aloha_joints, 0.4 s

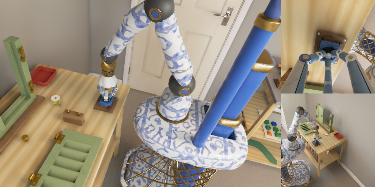R joints -15 22 -26 132 21 28 171, 391 -42 57, 1 0 -100, -95 31 -1, 16, tips 0 -16 147, 15 9 147, -13 8 148. Torso joints 496. Base. Camera 192 709 823, 3 -73 -68, -97 -17 14
[-0.270, 0.388, -0.446, 2.312, 0.361, 0.494, 2.987, 0.12, 0.000, -0.016, 0.147, 0.015, 0.009, 0.147, -0.013, 0.008, 0.148, 0.496, 0.000, 0.000, 0.000]

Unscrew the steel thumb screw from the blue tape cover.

[-0.297, 0.395, -0.470, 2.314, 0.375, 0.489, 2.761, 0.00, 0.000, -0.006, 0.143, 0.002, 0.002, 0.140, -0.002, 0.001, 0.141, 0.496, 0.000, 0.000, 0.000]
